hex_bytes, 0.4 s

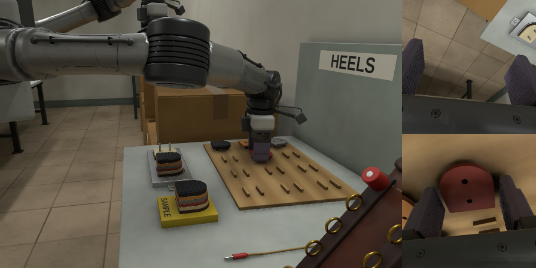R 151 282 763, 0 100 0, 1 0 -100, 64. L -143 8 999, 0 100 0, 51 0 -86, 94. Base. Camera 1091, 0 30 96, 100 0 0

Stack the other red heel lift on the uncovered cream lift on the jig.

8057FD802800800800B82800800800800800800000800800800
